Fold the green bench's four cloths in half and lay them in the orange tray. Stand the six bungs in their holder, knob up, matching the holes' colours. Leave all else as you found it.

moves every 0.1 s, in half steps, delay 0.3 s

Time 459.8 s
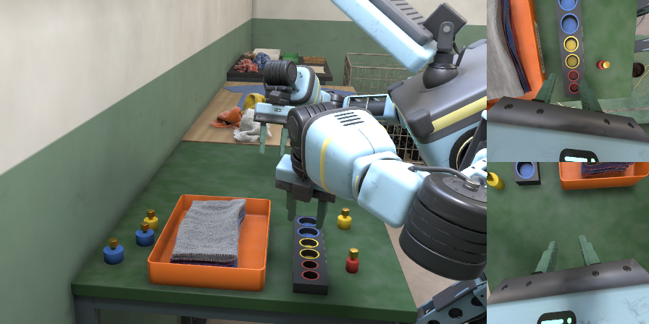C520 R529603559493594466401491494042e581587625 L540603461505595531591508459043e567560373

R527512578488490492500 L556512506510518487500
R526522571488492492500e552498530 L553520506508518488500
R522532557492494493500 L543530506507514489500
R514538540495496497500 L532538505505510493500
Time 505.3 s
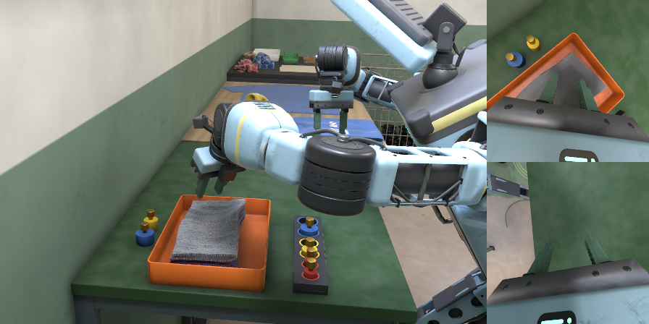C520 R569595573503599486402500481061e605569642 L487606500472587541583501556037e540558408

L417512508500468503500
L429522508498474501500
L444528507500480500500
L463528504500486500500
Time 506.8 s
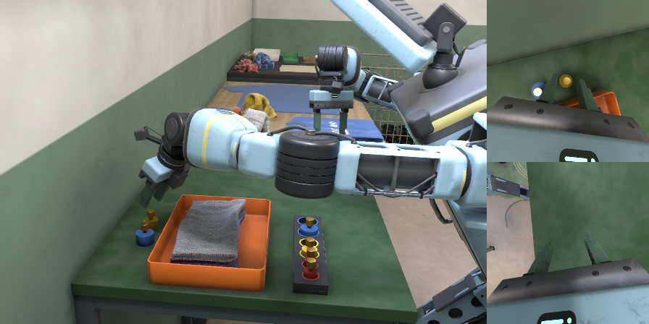C520 R569595573503599486402500481061e605569642 L456613504458586528555500583037e533563432

L500512503
L500510503
L500512500
L500512500
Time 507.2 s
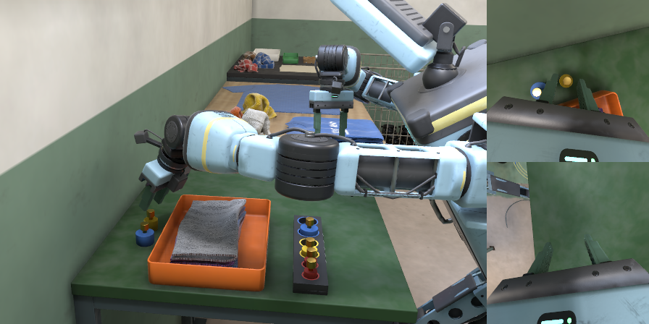C520 R569595573503599486402500481061e605569642 L456616504458586528555500583037e533564432

L500512500
L500512500
L500512500
L500512500e498496504
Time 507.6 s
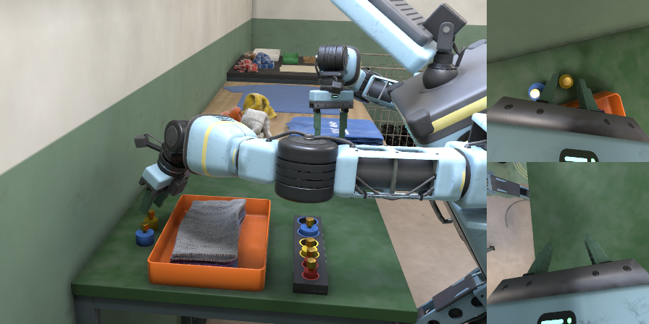C520 R569595573503599486402500481061e605569642 L456618504458586528555500583037e533565432

L500510500e498496504
L500508500
L500508500
hold
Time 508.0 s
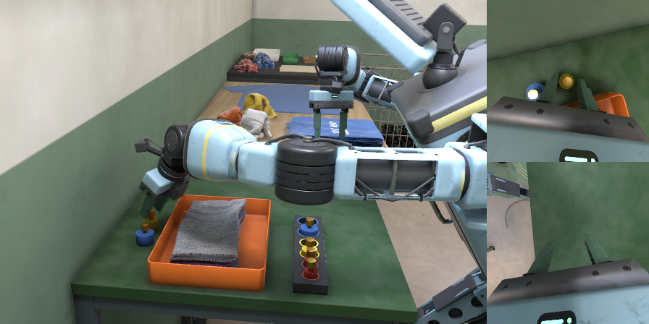C520 R569595573503599486402500481061e605569642 L456621504458586528555500583037e533566433

hold
L500500500500500500463
hold
hold
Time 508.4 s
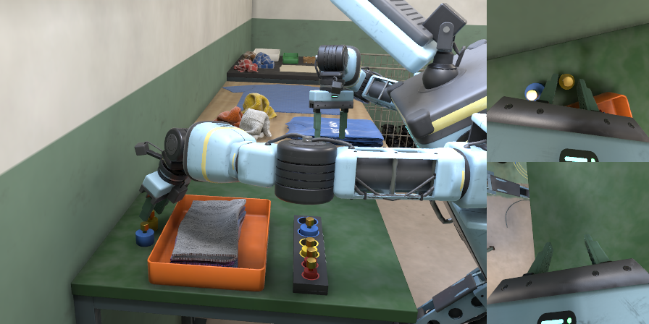C520 R569595573503599486402500481061e605569642 L456622504458586528555500583037e533566433

hold
hold
hold
L500482500
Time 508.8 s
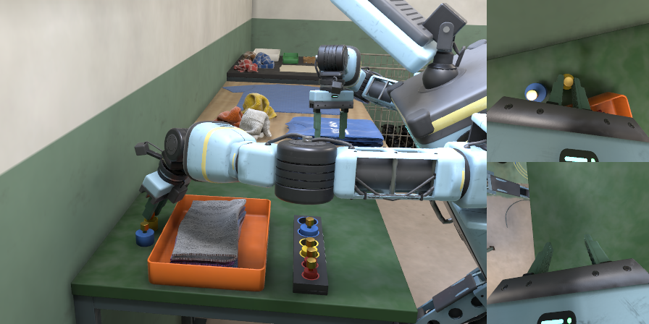C520 R569595573503599486402500481061e605569642 L456622504458586528555500583017e533566433

L502462499
L507442499
L514434499
L530436496499508498500
L549448494499518498500
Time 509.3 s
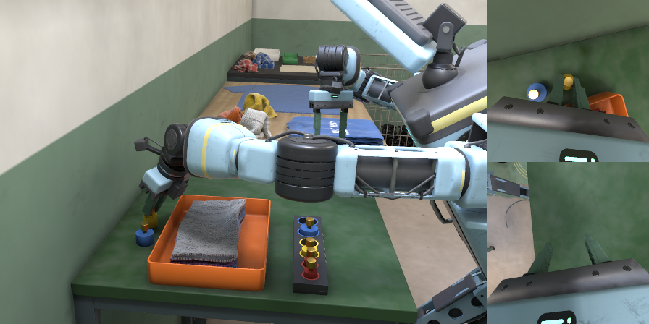C520 R569595573503599486402500481061e605569642 L456618504458586528555500583017e533564433

L564466487500524500500
L572480484500526500500
L576492480500530500500
L579500480500532500500
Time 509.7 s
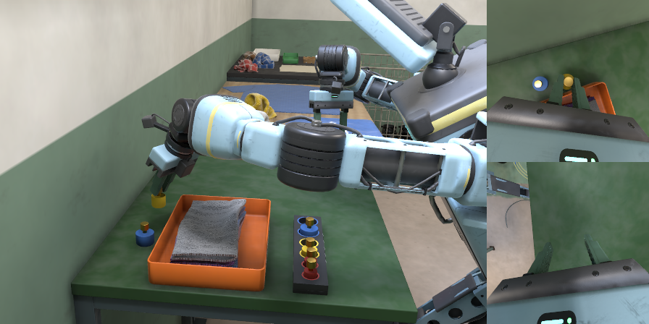C520 R569595574503599486402500481061e605569642 L462606503460587530560501580017e534558427

L579504480500532500500
L579504480500532497500e522502444
L579504478500532497500e523502446
L579504478500532500500e524506447
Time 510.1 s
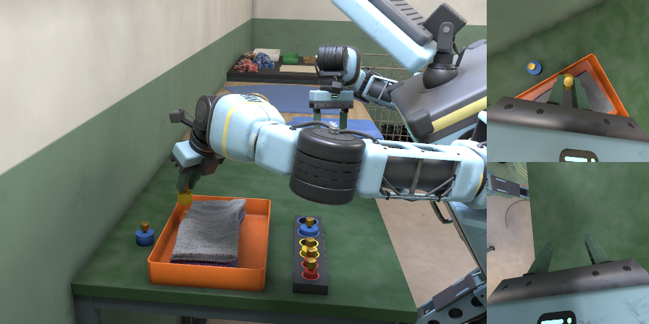C520 R569595573503599486402500481061e605569642 L478603499466586537576501565017e538557412

L581504479500532500500e524510450
L579502480499532498500e525508454
L579502478499532498500e525506457
L579502478499532498500e526506462
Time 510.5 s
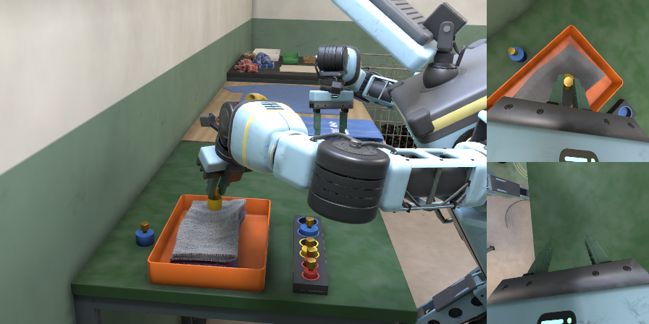C520 R569595573503599486402500481061e605569642 L495604494476586544589501546017e543558400

L579502478500532500500e527506460
L579504478502532499500e527506463
L579504478500532497500
L579506478499530498500
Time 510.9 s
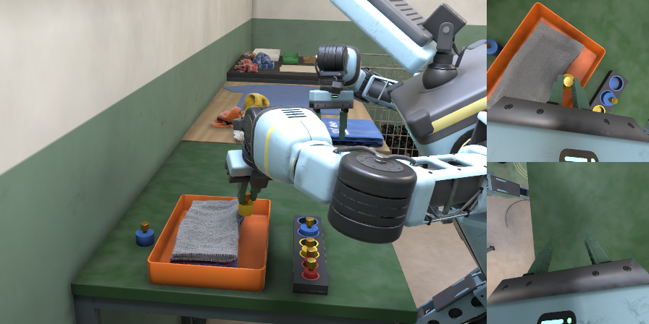C520 R569595573503599486402500481061e605569642 L512604490487587548597501524017e549559391

L576514480499528498500
L570524485500526500500
L558532489500522500500
L547536491500516500500
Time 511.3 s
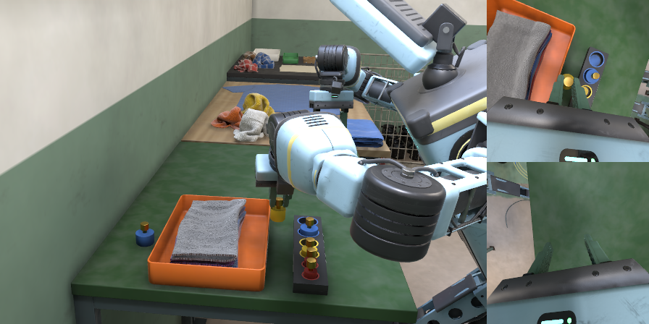C520 R569595573503599486402500481061e605569642 L529605485499587550600501501017e555561383

L529532495499510498500
L513524497e503502495
L504514499
L500506500
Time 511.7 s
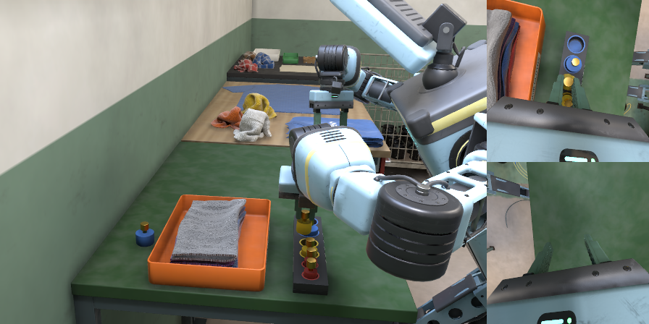C520 R569595573503599486402500481061e605569642 L542611482506587549599501485017e558565379

hold
L500500500
hold
hold
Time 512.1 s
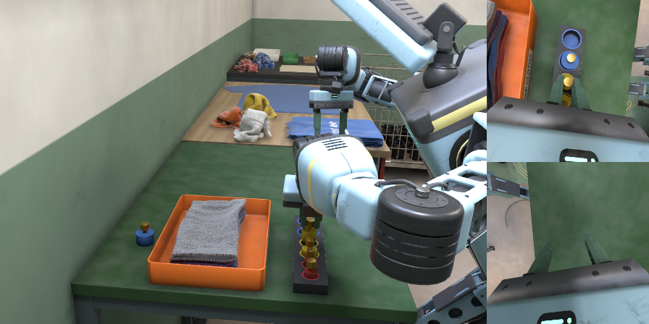C520 R569595573503599486402500481061e605569642 L544615481508587549599501483017e559565379

hold
L500502500
L499506498
L499508498
L500510500
L500512500
L500512500
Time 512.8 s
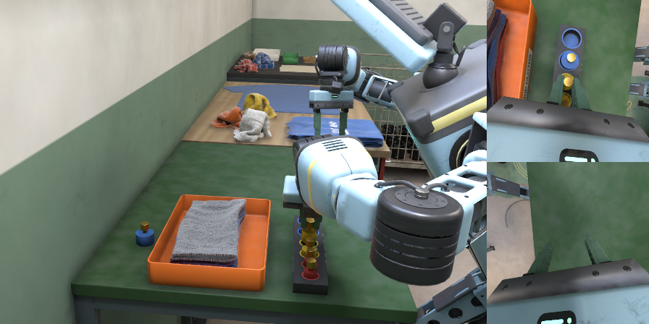C520 R569595573503599486402500481061e605569642 L544615481508587549599501483017e559566379

L500512500
L500512500
L500510500
L500510500
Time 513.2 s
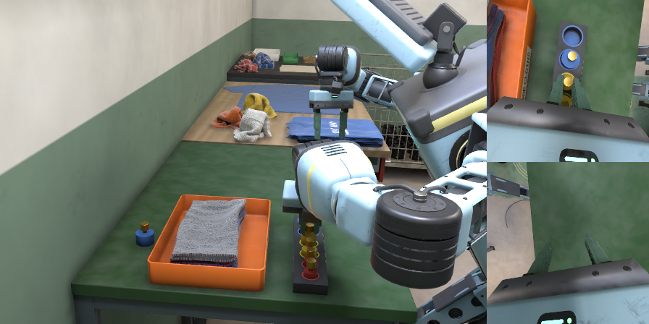C520 R569595573503599486402500481061e605569642 L544618481508587549599500483017e559567379

L500510500
L500500500
hold
hold
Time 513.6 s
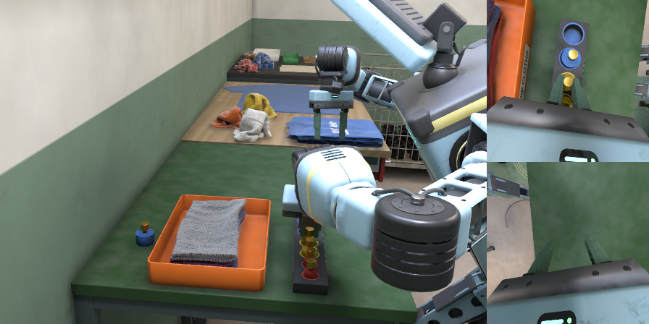C520 R569595573503599486402500481061e605569642 L544620481508587549599501483017e559568379

hold
hold
hold
L500500500500500500514
hold
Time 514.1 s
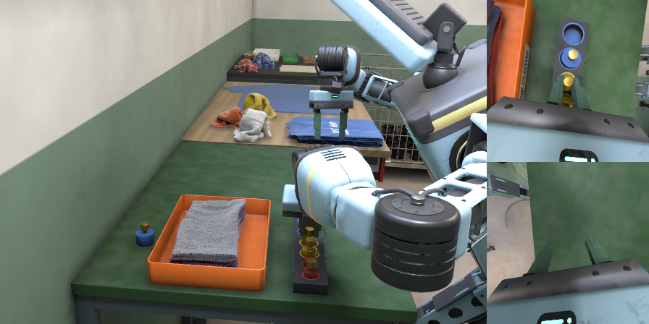C520 R569595573503599486402500481061e605569642 L544620481508587549599501483017e559568379

hold
hold
L500496500
L500486500
L500474500500500500503
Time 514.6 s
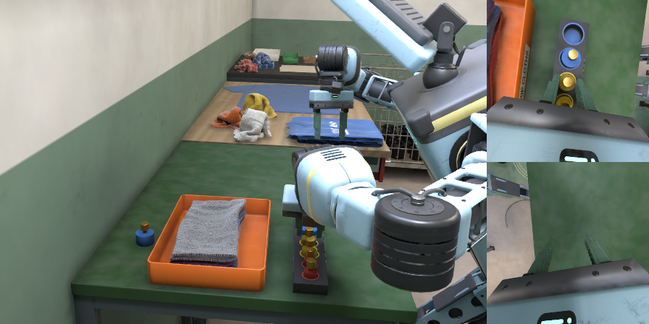C520 R569595573503599486402500481061e605569642 L544620481508587549599501483031e559568379

L500460500
L500458500
L502476499
L500492500
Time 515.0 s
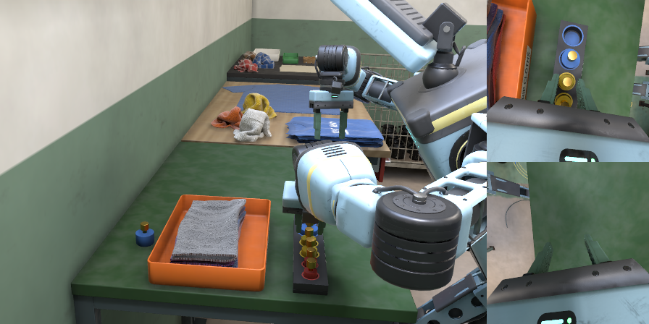C520 R569595573503599486402500481061e605569642 L544617481508587549599501483034e559567379

hold
hold
L483492501500492500500
L461482503500484500503
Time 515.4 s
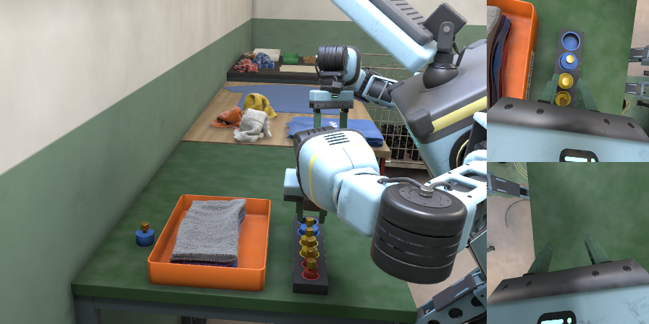C520 R569595573503599486402500481061e605569642 L544611481508587549599501483034e559565379

L438476506500476500500
L423478506501470502500e487482516
L414484507501468502500
L411492507500466500500
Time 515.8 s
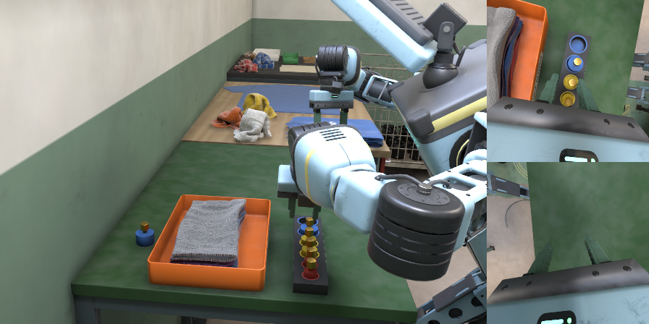C520 R569595573503599486402500481061e605569642 L539609482504587549600500491037e558564380

L408500507500466500500
L408500507501466502500
L410500506501466502500
L410500506500466500500e475490533
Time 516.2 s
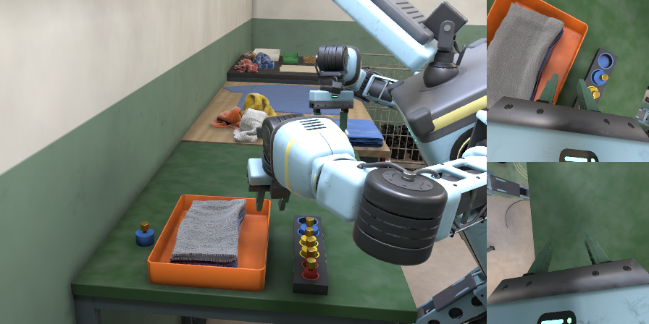C520 R569595573503599486402500481061e605569642 L520606483492587549599500515037e555561384

L410500506500466500500
L410498506501466502500
L410500506501466502500
L408500504498466501500
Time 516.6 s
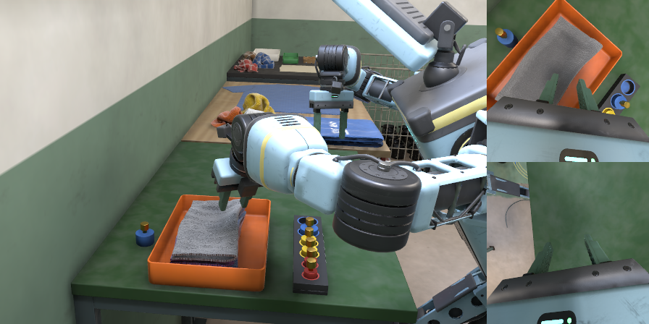C520 R569595573503599486402500481061e605569642 L500606485480587546592500539037e549561390

L408500504498466501500
L411502504501466502500e473492552
L414506505501466502500
L418510504498466501500
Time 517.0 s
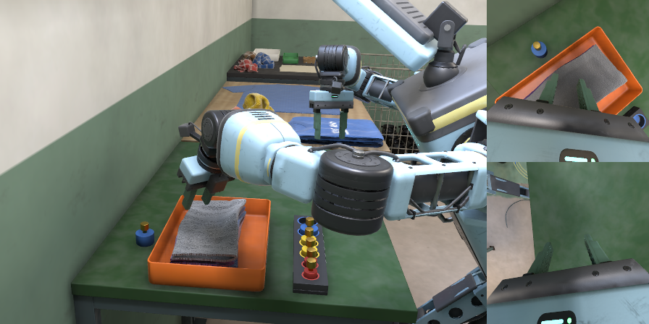C520 R569595573503599486402500481061e605569642 L481606486469587539579500561037e543560399

L430518505498472501500
L447530504500480500500
L464530503501488502500
L477524503501494502500
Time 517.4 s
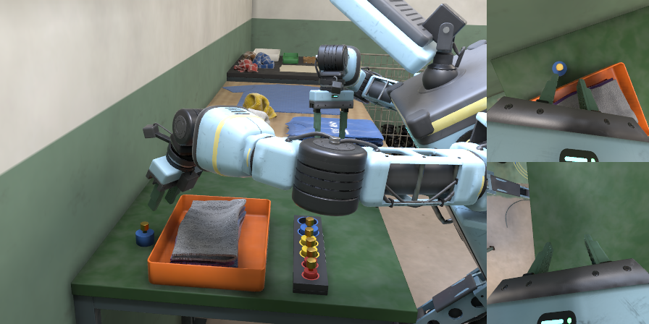C520 R569595573503599486402500481061e605569642 L463608487460587530562501579037e538560411

L490514503
L498506501500498500500
hold
hold
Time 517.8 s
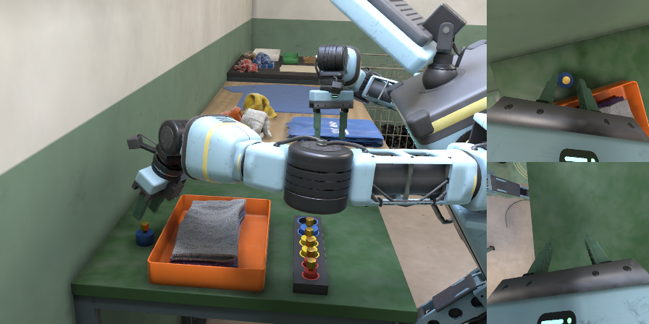C520 R569595573503599486402500481061e605569642 L456613488458586528555500583037e535563419

hold
L498502501
L498506501
L498512501
L500512500
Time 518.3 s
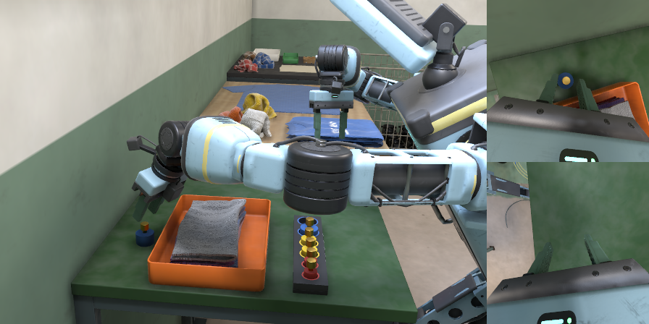C520 R569595573503599486402500481061e605569642 L456614488458586527555500584037e535563419

L500512500
L497512500
L497512500
L500510500
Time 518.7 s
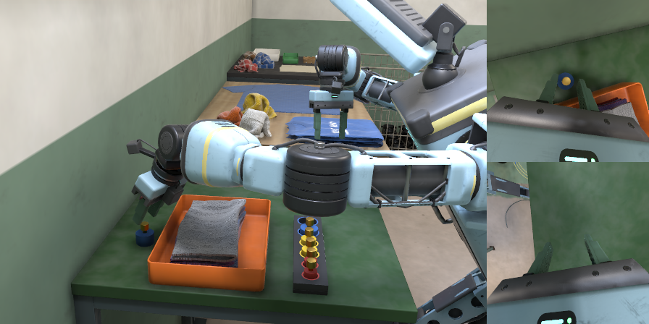C520 R569595573503599486402500481061e605569642 L456616488458586527555500584037e535564419

L500512500
L500512500
L500512500
L500512500
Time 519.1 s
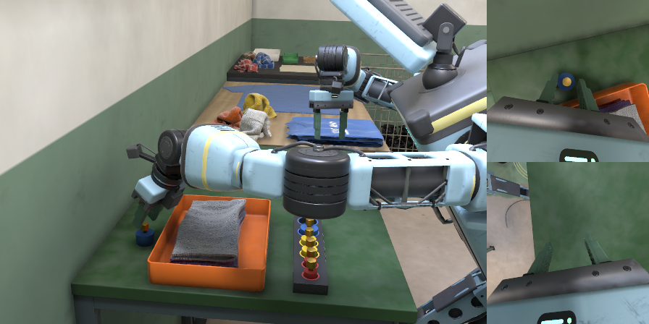C520 R569595573503599486402500481061e605569642 L455618488458586528555500584037e535565419

L500510500
L500508500
hold
hold
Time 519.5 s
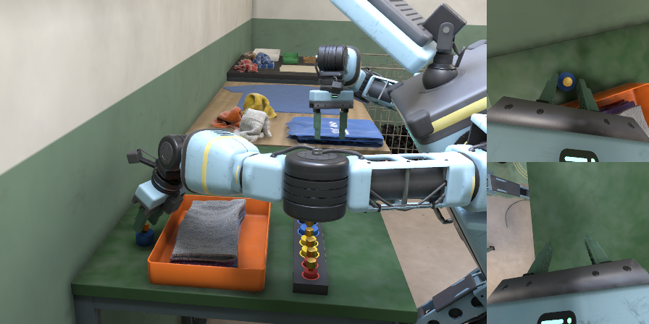C520 R569595573503599486402500481061e605569642 L455621488458586527555500584037e535567420

hold
L499500498500500500463
hold
L500500500
hold
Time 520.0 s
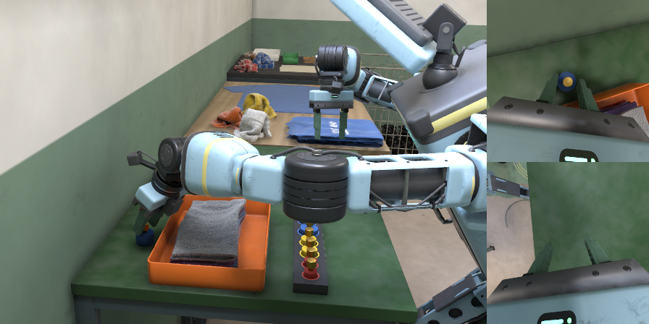C520 R569595573503599486402500481061e605569642 L456622488458586527555500584037e535567420

hold
hold
L500482500
L503460500
L507440499
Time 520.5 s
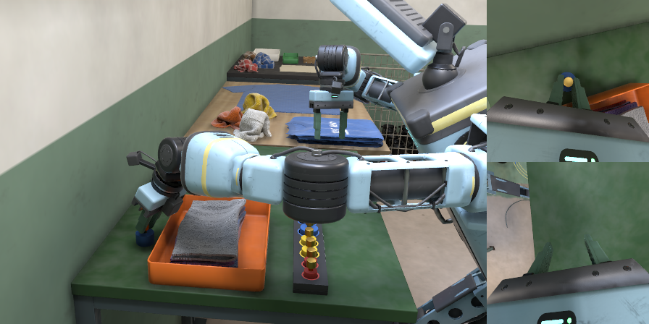C520 R569595573503599486402500481061e605569642 L455622488458586527555500584017e535567420

L517434499500504500500
L536438497500512500500e512462470
L553450496500518500500
L565468502500524500500
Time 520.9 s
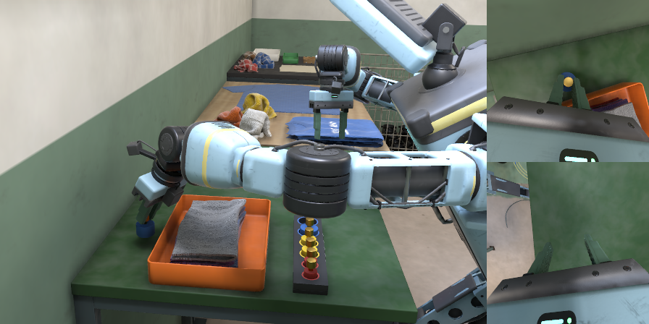C520 R569595573503599486402500481061e605569642 L456615488458586527555500584017e535564419

L576484511499528498500
L579494522499530498500
L580498526500530500500
L581502528500530500500
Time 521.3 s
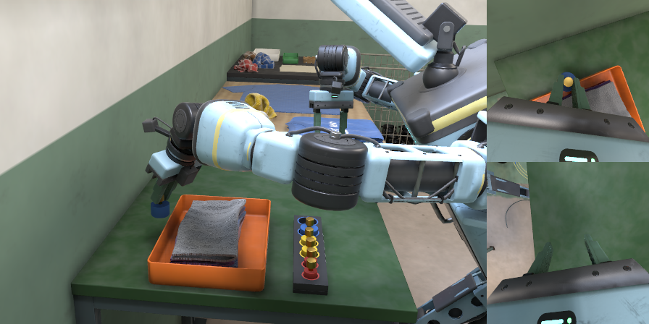C520 R569595573503599486402500481061e605569642 L466604487461586532565501576017e538558411

L581504528500530500500
L580504526500532500500
L582504526500532500500e506496488
L582502526500530497500
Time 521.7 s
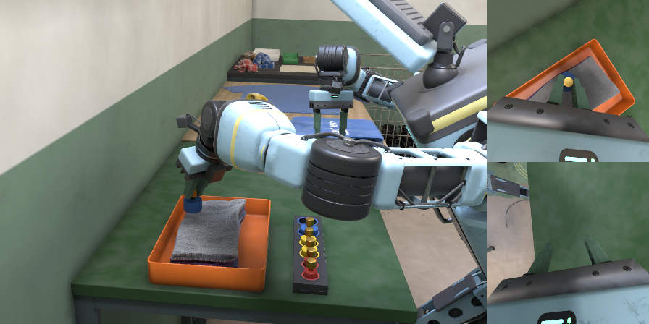C520 R569595573503599486402500481061e605569642 L483603492469586540580501560017e541558404

L581502528500530497500
L580502526500532500500
L581502525500532500500
L581502525499530498500
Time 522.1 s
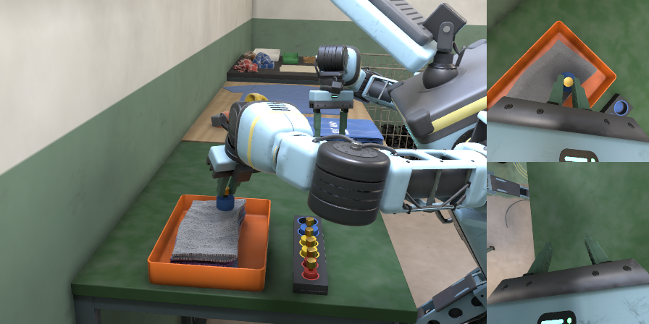C520 R569595573503599486402500481061e605569642 L501604498479587545591501541017e543558401

L581504525499530498500
L581504525500530500500e497496505
L580504523500530500500
L578512517500530500500
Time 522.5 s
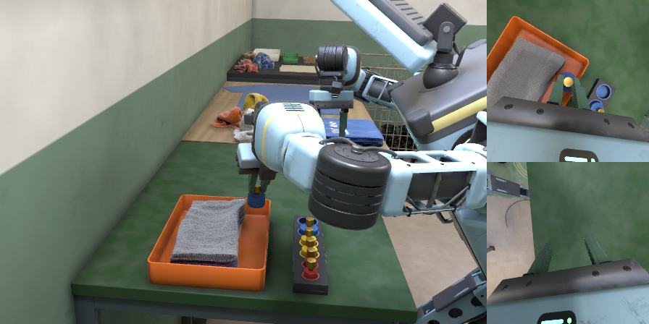C520 R569595573503599486402500481061e605569642 L518604503490587549598501519017e543559401

L573524508499526498500
L561532500502522499500
L547536495502518499500
L529532495
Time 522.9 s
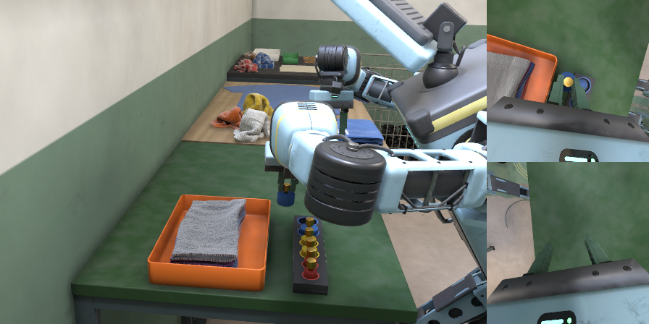C520 R569595573503599486402500481061e605569642 L536606508501587550600501496017e542559403

L516524498e500506500
L506514498
L502506499
hold
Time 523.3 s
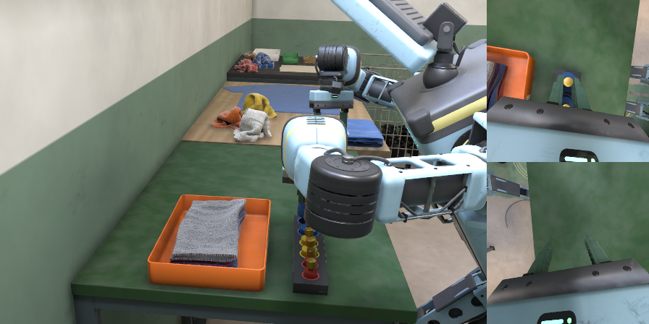C520 R569595573503599486402500481061e605569642 L546613507508587550599501484017e541564403

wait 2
L500502500
L500504500
L500508500
L500510500
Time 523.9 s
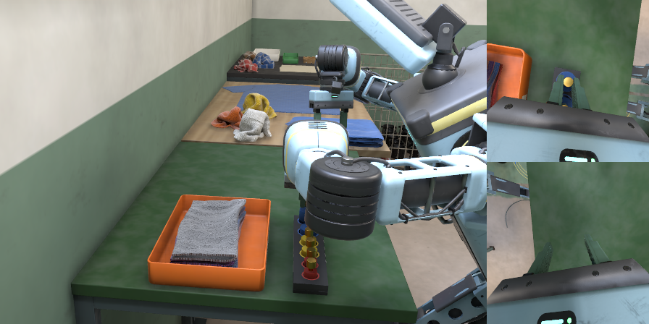C520 R569595573503599486402500481061e605569642 L547615507508587549599500484017e541564402

L500510500
L500510500
L500512500
L500512500
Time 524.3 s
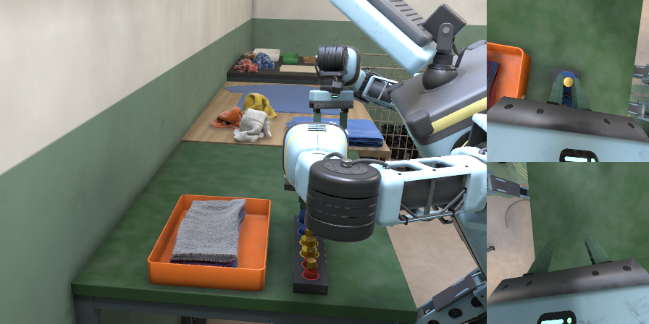C520 R569595573503599486402500481061e605569642 L547616507508587549599500484017e541565402

L500510500
L500510500
L500510500
L500500500
